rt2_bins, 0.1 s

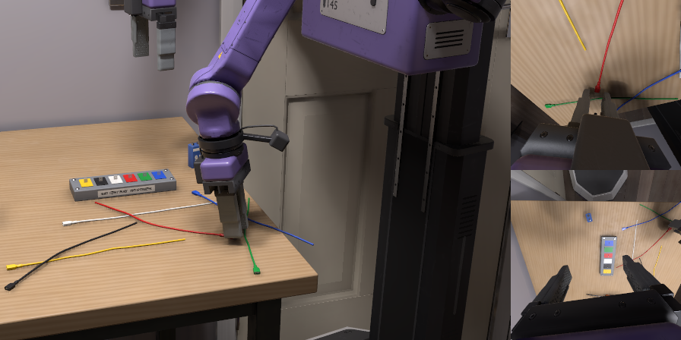R 477 -108 1026, 0 0 -100, 0 100 0, 94. L 476 191 823, -13 12 -98, -71 -71 0, 24. Camera 1082 1234 1401, -48 -79 -37, -86 51 3

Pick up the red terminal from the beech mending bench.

0 128 128 128 128 128 128 0 128 128 127 128 128 128 190
